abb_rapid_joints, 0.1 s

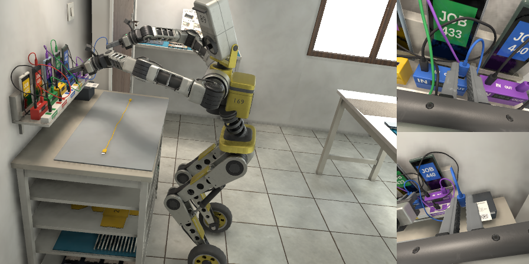R joints 110 45 -96 96 -125 52 57, 641 -175 318, 89 15 -43, 17 -99 0, 11. L joints 100 -3 -111 45 -133 55 82, 745 33 222, 89 17 -42, 19 -98 0, 15. Torso joints 292. Base. Camera -58 1552 792, 9 -89 -45, -98 -16 13
T_ROB_R: MoveAbsJ [110.0,44.7,-96.1,96.0,-125.0,51.7,57.2], vmax, fine, tool0;
T_ROB_R: g_MoveTo 11.1;
T_ROB_L: MoveAbsJ [100.0,-3.2,-110.9,44.9,-132.9,55.5,82.2], vmax, fine, tool0;
T_ROB_L: g_MoveTo 14.8;
Set_torso [291.9];
Set_base [0.0,0.0,0.0];

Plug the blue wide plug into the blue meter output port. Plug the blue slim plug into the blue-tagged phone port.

T_ROB_R: g_MoveTo 0.3;
T_ROB_L: MoveAbsJ [99.8,-3.4,-111.0,45.1,-132.8,55.9,82.5], vmax, fine, tool0;
T_ROB_L: g_MoveTo 0.0;
